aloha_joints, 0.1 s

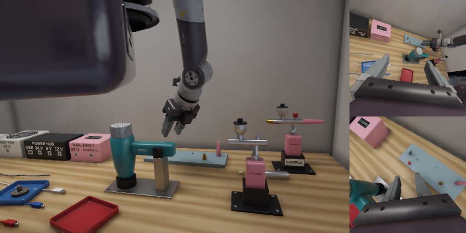R joints 34 26 77 61 97 33 30, 453 -306 999, 55 28 -79, 41 -91 -4, 38. L joints 18 -10 51 134 -75 -53 -147, 327 94 1212, 49 -65 -58, -56 -75 35, 94. Torso joints 930. Base. Camera -228 -229 1177, 97 -13 -19, -14 -99 -6
[0.311, -0.183, 0.888, 2.330, -1.304, -0.921, -2.567, 1.00, 0.587, 0.450, 1.351, 1.060, 1.698, 0.575, 0.529, 0.41, 0.930, 0.000, 0.000, 0.000]

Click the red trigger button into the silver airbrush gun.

[0.310, -0.188, 0.895, 2.325, -1.307, -0.921, -2.562, 1.00, 0.488, 0.663, 1.196, 1.000, 1.817, 0.567, 0.468, 0.41, 0.930, 0.000, 0.000, 0.000]
